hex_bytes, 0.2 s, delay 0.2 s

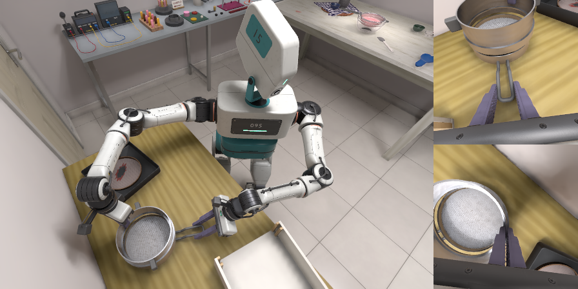R -306 771 256, 0 100 0, -92 0 39, 4. L -55 834 253, -66 73 -13, -20 0 98, 36. Base. Camera 1708, 2 78 62, 100 -2 0

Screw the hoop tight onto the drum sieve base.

801801854800800800FFF800800800800800800FDF800800800
